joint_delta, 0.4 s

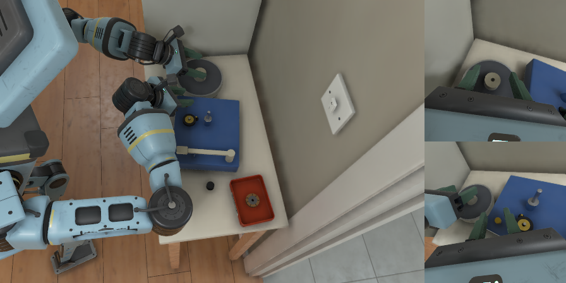R joints 113 28 -84 115 -148 88 82, 593 -67 98, 79 4 -61, 6 -100 0, 36. L joints 94 18 -60 92 -157 67 45, 695 25 85, 79 -26 -55, -32 -95 -1, 65. Torso joints 328. Base. Camera 301 -576 984, 29 35 -89, 86 -50 9

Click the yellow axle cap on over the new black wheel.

R483501475495472483517494 L478499492488479475506489
